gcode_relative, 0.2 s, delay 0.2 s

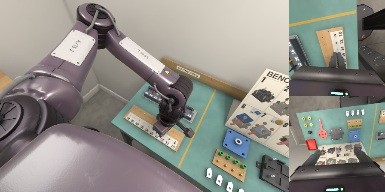R 483 -353 321, 0 0 -100, 0 100 0, 110. L 350 98 52, 0 0 -100, -97 24 0, 4. Base. Head 35 54. Camera 116 41 640, 47 33 -81, 57 -82 0

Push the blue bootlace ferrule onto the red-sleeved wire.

T2 G91 G1 X26.8 Y27.8 Z16.4 A0.0 B0.0 C0.0 S0.0
